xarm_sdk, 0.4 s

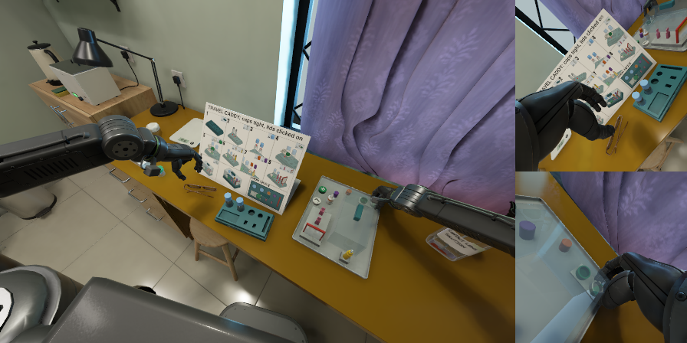R 590 -315 773, 1 0 -100, 100 -7 1, 17, tips 13 25 104, 20 55 105, 5 54 104, -8 35 48, -18 35 43. L 421 298 964, 0 0 -100, -87 48 0, 33, tips 12 -16 105, 20 -62 105, 5 -62 106, -8 -34 55, -18 -32 50. Base. Head 14 49. Camera 129 20 1370, 64 16 -75, 25 -97 0
right.set_servo_cartesian([589.8, -315.3, 773.3, 179.6, 0.0, 86.0])
right.set_gripper_position(176)
right.move_thumb(12.8, 25.2, 103.9)
right.move_index(19.6, 54.8, 104.8)
right.move_middle(4.7, 54.2, 104.4)
right.move_ring(-8.2, 34.9, 48.0)
right.move_little(-18.2, 34.6, 42.9)
left.set_servo_cartesian([421.1, 297.8, 963.7, 179.8, 0.0, -119.0])
left.set_gripper_position(349)
left.move_thumb(12.2, -16.4, 104.7)
left.move_index(20.3, -61.8, 105.2)
left.move_middle(4.7, -62.4, 105.7)
left.move_ring(-8.2, -33.7, 55.2)
left.move_little(-18.1, -32.4, 49.6)
base.move(0.0, 0.0, 0.0)
head.move(14.4, 48.6)

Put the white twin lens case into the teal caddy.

right.set_servo_cartesian([589.1, -314.6, 838.4, 179.6, 0.1, 89.5])
right.set_gripper_position(20)
right.move_thumb(14.6, 41.9, 98.0)
right.move_index(18.6, 45.8, 102.4)
right.move_middle(4.5, 46.4, 101.4)
right.move_ring(-8.2, 35.8, 47.0)
right.move_little(-18.0, 35.0, 42.9)
left.set_servo_cartesian([421.2, 298.6, 964.0, 180.5, -0.1, -118.5])
left.set_gripper_position(348)
left.move_thumb(12.1, -16.6, 104.7)
left.move_index(20.0, -62.4, 105.6)
left.move_ring(-8.3, -34.1, 54.9)
left.move_little(-17.9, -32.5, 49.5)
base.move(0.0, 0.1, 0.0)
head.move(14.2, 48.6)
